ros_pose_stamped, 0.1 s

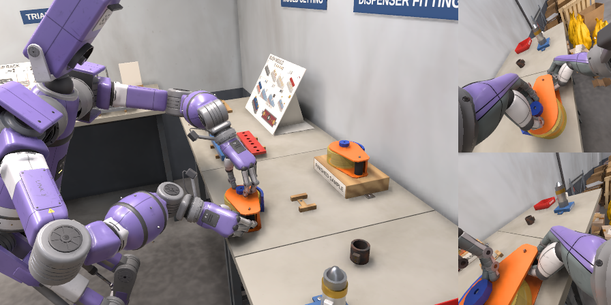R 589 -145 824, 66 52 -55, 62 -78 0, 8, tips 15 30 124, 15 61 125, 7 45 62, -10 43 56. L 569 -55 873, 0 1 -100, -72 69 1, 35, tips 15 -21 124, 24 -72 126, 7 -72 126, -10 -41 64. Camera 606 -928 1390, -6 91 -42, 100 3 -8
right_pose: {position: {x: 0.5888, y: -0.1447, z: 0.8241}, orientation: {x: -0.831, y: -0.289, z: -0.449, w: 0.156}}
right_gripper: {position: 0.0078}
right_thumb: {thumb_x: 0.0153, thumb_y: 0.0303, thumb_z: 0.1241}
right_index: {index_x: 0.0154, index_y: 0.0615, index_z: 0.1253}
right_middle: {middle_x: 0.0066, middle_y: 0.0449, middle_z: 0.0623}
right_ring: {ring_x: -0.0100, ring_y: 0.0428, ring_z: 0.0560}
left_pose: {position: {x: 0.5695, y: -0.0551, z: 0.8733}, orientation: {x: -0.394, y: 0.919, z: 0.006, w: 0.001}}
left_gripper: {position: 0.0352}
left_thumb: {thumb_x: 0.0150, thumb_y: -0.0215, thumb_z: 0.1243}
left_index: {index_x: 0.0238, index_y: -0.0719, index_z: 0.1257}
left_middle: {middle_x: 0.0066, middle_y: -0.0715, middle_z: 0.1256}
left_ring: {ring_x: -0.0098, ring_y: -0.0415, ring_z: 0.0639}

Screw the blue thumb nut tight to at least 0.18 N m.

right_pose: {position: {x: 0.5890, y: -0.1448, z: 0.8239}, orientation: {x: -0.831, y: -0.289, z: -0.449, w: 0.156}}
right_gripper: {position: 0.0000}
right_thumb: {thumb_x: 0.0179, thumb_y: 0.0526, thumb_z: 0.1164}
right_index: {index_x: 0.0189, index_y: 0.0404, index_z: 0.1172}
right_middle: {middle_x: 0.0066, middle_y: 0.0450, middle_z: 0.0624}
right_ring: {ring_x: -0.0099, ring_y: 0.0428, ring_z: 0.0559}
left_pose: {position: {x: 0.5707, y: -0.0558, z: 0.8733}, orientation: {x: -0.598, y: 0.802, z: 0.006, w: -0.001}}
left_gripper: {position: 0.0351}
left_thumb: {thumb_x: 0.0149, thumb_y: -0.0216, thumb_z: 0.1243}
left_index: {index_x: 0.0238, index_y: -0.0710, index_z: 0.1257}
left_middle: {middle_x: 0.0066, middle_y: -0.0714, middle_z: 0.1256}
left_ring: {ring_x: -0.0098, ring_y: -0.0398, ring_z: 0.0663}
